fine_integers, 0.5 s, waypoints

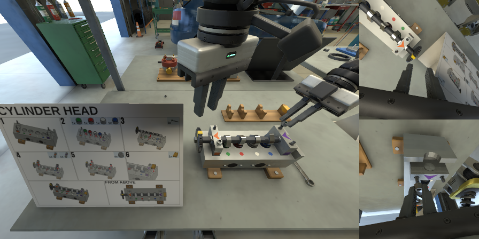R 361 -324 166, -19 54 -82, -94 -34 0, 12. L 310 -55 266, -1 1 -100, -53 85 1, 26. Base. Head 0 47. Camera 119 0 430, 68 0 -73, 0 -100 0
36107,-32425,16643,-22126,15550,6993,1229,30960,-5512,26618,8662,-30143,-125,2637,0,0,0,1,8200

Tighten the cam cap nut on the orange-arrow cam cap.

36129,-32401,16656,-22118,15549,6998,34,30176,-11210,17292,13259,-28423,9,2637,-11,-1,0,1,8194
